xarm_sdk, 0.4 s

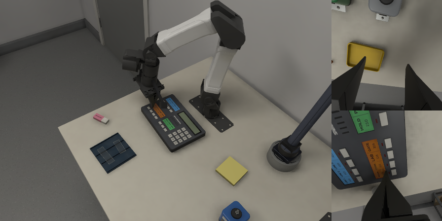R 245 -434 38, 4 -15 -99, 100 -6 5, 0. L 396 295 123, -2 4 -100, -1 100 4, 75. Camera 620 167 811, -39 -53 -75, -82 58 1
right.set_servo_cartesian([244.7, -434.0, 37.8, 177.3, 8.3, 86.0])
right.set_gripper_position(0)
left.set_servo_cartesian([396.1, 295.4, 122.8, 177.8, -1.4, -179.6])
left.set_gripper_position(850)

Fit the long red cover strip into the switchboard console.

right.set_servo_cartesian([245.9, -435.3, 39.3, 177.9, 7.5, 86.0])
right.set_gripper_position(200)
left.set_servo_cartesian([396.1, 295.3, 122.8, 177.7, -1.4, -179.6])
